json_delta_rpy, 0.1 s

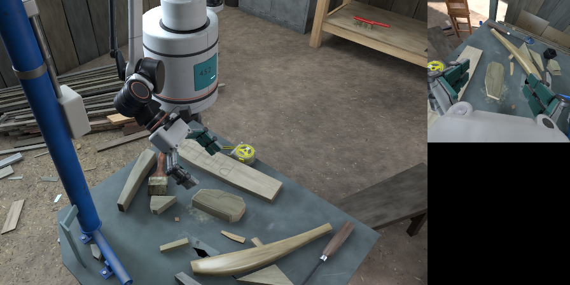R 538 -426 143, 75 22 -62, 28 -96 0, 120. Camera 1001 -901 861, -49 53 -69, 74 68 0

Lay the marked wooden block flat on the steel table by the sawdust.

{"done": true}
